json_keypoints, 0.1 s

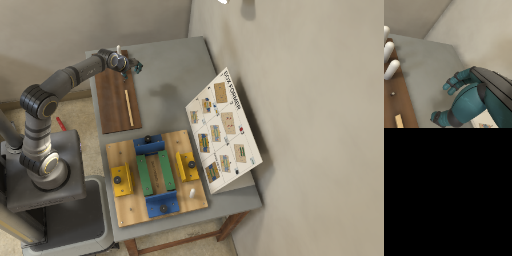R 440 330 145, 0 -1 -100, 89 46 0, 42, tips 12 12 104, 20 66 105, 5 66 105. Base. Camera 354 -593 1375, 20 44 -88, 97 -24 9
{"arm": {"points": [440.3, 330.9, 264.7, 413.0, 315.5, 144.8, 467.6, 344.1, 144.6], "thumb": [12.1, 12.2, 104.3], "index": [20.0, 66.4, 105.2], "middle": [5.3, 66.3, 104.8]}, "base": [0.0, 0.0, 0.000]}

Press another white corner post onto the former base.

{"arm": {"points": [418.7, 408.8, 254.1, 391.7, 394.0, 134.1, 446.5, 422.7, 134.2], "thumb": [12.2, 12.3, 104.3], "index": [19.7, 66.9, 104.9], "middle": [4.7, 66.0, 104.8]}, "base": [0.2, 0.1, 0.000]}
